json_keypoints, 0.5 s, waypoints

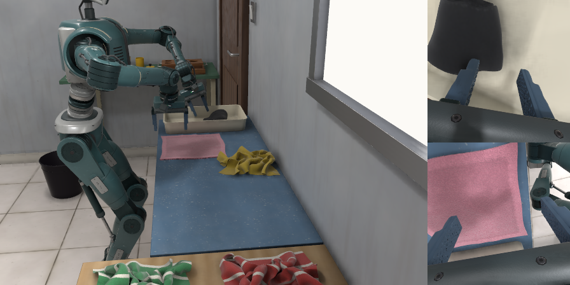R 315 -240 918, 0 26 -97, -100 2 1, 101. L 458 111 864, 35 -1 -94, -94 1 -35, 49. Base. Camera 315 -1718 1428, 10 93 -37, 99 -11 -2
{"right": {"points": [315.7, -271.9, 1033.8, 375.7, -241.5, 917.6, 255.0, -239.3, 918.5]}, "left": {"points": [416.2, 111.7, 976.5, 425.8, 111.4, 852.0, 490.4, 110.5, 876.1]}, "base": [0.0, 0.0, 0.000]}

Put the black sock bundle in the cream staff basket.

{"right": {"points": [315.5, -272.1, 1033.8, 375.5, -241.7, 917.5, 254.8, -239.5, 918.4]}, "left": {"points": [509.5, 123.1, 1068.1, 455.9, 123.4, 947.5, 566.2, 122.1, 948.8]}, "base": [0.0, -0.2, 0.000]}
